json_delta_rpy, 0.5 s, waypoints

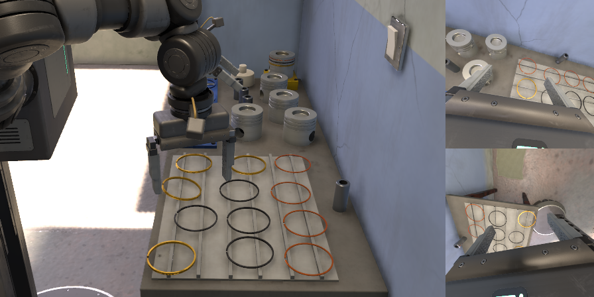R 417 -403 272, 1 0 -100, -97 -26 -1, 110. L 557 150 240, 77 -4 -64, -5 -100 0, 110. Base. Camera 391 -1093 700, 9 88 -47, 100 -10 2

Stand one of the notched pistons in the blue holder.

{"right": {"position": {"x": 2.6, "y": 1.6, "z": -0.5}, "rotation": {"roll": -0.3, "pitch": 0.5, "yaw": 0.0}}, "left": {"position": {"x": 1.9, "y": 2.0, "z": -1.5}, "rotation": {"roll": -0.1, "pitch": 0.3, "yaw": 0.5}}, "base": {"forward": 114.9, "left": 13.2, "turn_left": 13.5}}
